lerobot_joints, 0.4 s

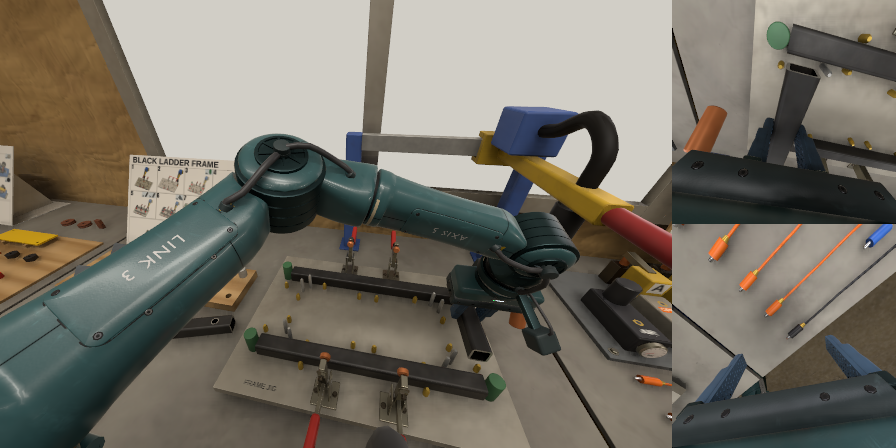R joints 103 125 -98 129 -95 96 -147, 193 -496 73, 1 0 -100, -50 -87 0, 110. L joints 107 -18 -106 73 -83 75 90, 421 -174 97, 25 0 -97, 0 100 0, 30. Torso joints 376. Base. Camera 117 17 463, 83 16 -54, 19 -98 0
{"right_j1.pos": 102.7, "right_j2.pos": 125.5, "right_j3.pos": -98.4, "right_j4.pos": 128.6, "right_j5.pos": -94.7, "right_j6.pos": 95.5, "right_j7.pos": -146.8, "right_grip.pos": 100, "left_j1.pos": 106.7, "left_j2.pos": -17.6, "left_j3.pos": -105.8, "left_j4.pos": 73.5, "left_j5.pos": -83.3, "left_j6.pos": 74.8, "left_j7.pos": 90.2, "left_grip.pos": 27, "t1.pos": 376.3, "forward.pos": 0.0, "left.pos": 0.0, "turn_left.pos": 0.0}

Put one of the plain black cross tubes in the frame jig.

{"right_j1.pos": 102.7, "right_j2.pos": 125.6, "right_j3.pos": -98.5, "right_j4.pos": 128.6, "right_j5.pos": -94.7, "right_j6.pos": 95.5, "right_j7.pos": -146.9, "right_grip.pos": 100, "left_j1.pos": 106.1, "left_j2.pos": -17.7, "left_j3.pos": -106.3, "left_j4.pos": 73.7, "left_j5.pos": -83.8, "left_j6.pos": 74.2, "left_j7.pos": 90.5, "left_grip.pos": 17, "t1.pos": 376.6, "forward.pos": -0.2, "left.pos": 0.0, "turn_left.pos": 0.0}
